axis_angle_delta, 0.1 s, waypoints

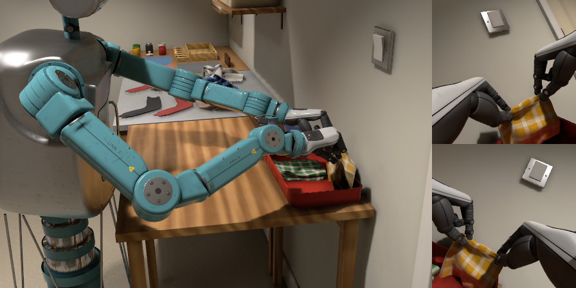R 728 -155 125, 54 36 -76, 83 -7 56, 0, tips 15 38 126, 18 52 126, 7 45 64. L 737 -66 123, 48 -45 -76, -83 7 -56, 0, tips 12 -37 125, 17 -51 126, 7 -45 64. Base. Camera 368 -1234 603, 5 93 -37, 100 -7 -3

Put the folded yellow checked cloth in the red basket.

right position: -1.0 0.0 -0.3; rotation: 0.00 0.71 0.71 0.7; thumb: 0.1 1.3 -0.4; index: 0.1 -0.9 -0.3; middle: 0.0 -0.1 0.0
left position: -1.3 0.0 -0.2; rotation: -0.02 0.97 0.24 0.8; thumb: 0.4 -1.0 -0.3; index: 0.2 1.0 -0.4; middle: 0.0 0.0 0.0
base: 0.0 0.0 0.0
